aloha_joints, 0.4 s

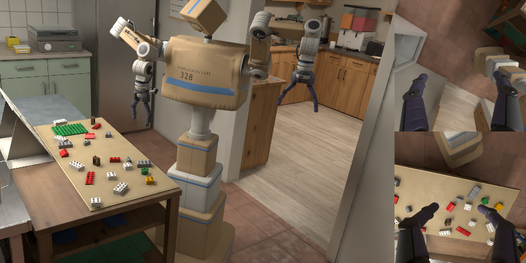R joints 118 11 -117 94 -67 25 107, 402 -146 209, -1 -1 -100, 43 90 -1, 77, tips 0 -51 146, 0 43 147. L joints 138 -2 94 94 84 47 -93, 300 502 383, 0 0 -100, 0 -100 0, 126, tips 0 75 146, 0 -74 147. Torso joints 595. Base. Camera 1795 604 831, -87 -30 -38, -36 93 9
[2.402, -0.034, 1.632, 1.646, 1.465, 0.817, -1.632, 1.00, 0.000, 0.075, 0.146, 0.000, -0.074, 0.147, 2.052, 0.195, -2.047, 1.647, -1.169, 0.440, 1.869, 0.61, 0.000, -0.051, 0.146, 0.000, 0.043, 0.147, 0.595, 0.000, 0.000, 0.000]

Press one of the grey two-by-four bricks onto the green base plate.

[2.402, -0.033, 1.633, 1.645, 1.465, 0.818, -1.631, 1.00, 0.000, 0.075, 0.146, 0.000, -0.074, 0.147, 1.859, 0.078, -2.065, 1.423, -1.145, 0.344, 2.079, 0.43, 0.000, -0.038, 0.146, 0.000, 0.031, 0.147, 0.595, 0.000, 0.000, 0.000]
